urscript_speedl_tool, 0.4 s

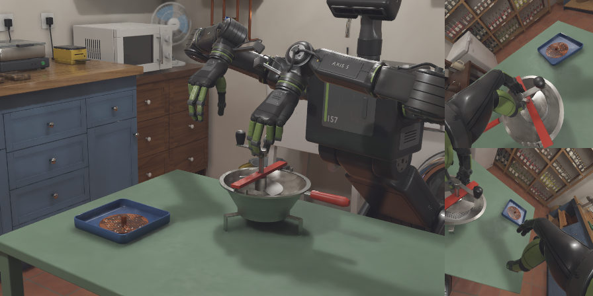R -25 317 1443, 0 100 0, -63 1 -77, 73, tips 15 3 124, 24 91 125, 7 90 125, -10 40 66, -21 39 59. L 96 353 1242, -7 99 9, 61 -3 79, 15, tips 15 -31 124, 24 -60 126, 6 -61 125, -10 -43 56, -22 -42 51. Base. Camera 531, 1 27 96, 100 -2 0

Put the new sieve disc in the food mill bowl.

speedl(in_tool([0.001, 0.000, -0.002, 0.00, 0.00, 0.00]), a=5) # right
rq_move(62) # right
set_thumb([0.000, 0.000, 0.000]) # right
set_index([0.000, 0.000, 0.000]) # right
set_middle([0.000, 0.000, 0.000]) # right
set_ring([0.000, 0.000, 0.000]) # right
set_little([0.000, 0.000, 0.000]) # right
speedl(in_tool([-0.022, -0.001, 0.027, 0.00, 0.00, 0.00]), a=5) # left
rq_move(254) # left
set_thumb([0.000, 0.000, 0.000]) # left
set_index([0.000, 0.000, 0.000]) # left
set_middle([0.000, 0.000, 0.000]) # left
set_ring([0.000, 0.000, 0.000]) # left
set_little([0.000, 0.000, 0.000]) # left
set_base([0.000, 0.000, 0.000])
